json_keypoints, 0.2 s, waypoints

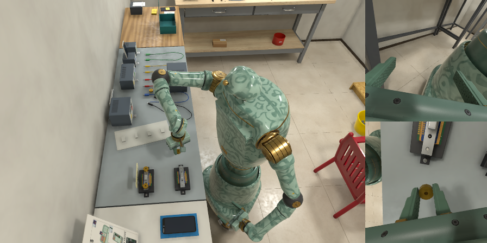R 420 -47 941, 0 0 -100, 100 4 0, 25. L 238 224 565, 21 -91 -34, -96 -25 7, 110. Base. Camera 724 615 2029, -29 -58 -76, -90 44 1
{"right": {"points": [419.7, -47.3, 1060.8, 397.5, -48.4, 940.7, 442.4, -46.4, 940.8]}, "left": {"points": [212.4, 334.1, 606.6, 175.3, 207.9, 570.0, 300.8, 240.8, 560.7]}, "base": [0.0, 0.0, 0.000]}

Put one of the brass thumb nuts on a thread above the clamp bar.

{"right": {"points": [421.3, -40.6, 1065.6, 412.2, -44.2, 945.6, 430.9, -37.0, 945.6]}, "left": {"points": [212.3, 334.1, 606.7, 175.3, 208.0, 570.0, 300.7, 240.8, 560.8]}}
